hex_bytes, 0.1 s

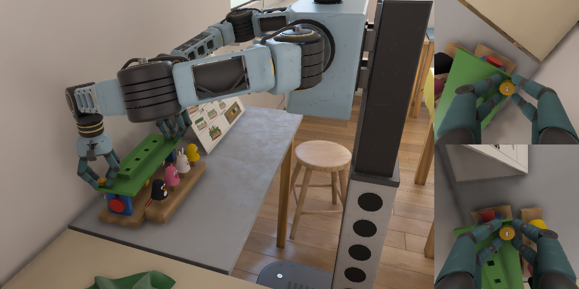R -150 508 1030, 0 100 -1, 89 0 -46, 14, tips 19 -15 131, 19 15 131, -19 16 131, -19 -15 131. L -314 508 781, 0 100 0, -97 0 -23, 15, tips 18 15 131, 19 -16 131, -19 -16 131, -19 16 131. Base. Camera 631, -1 47 88, 100 3 0

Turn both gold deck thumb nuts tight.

80080080080580157CDF38008008008008008008008008008008008008008008007FF7FF572DE4800800800800800800800800800800800800800800800
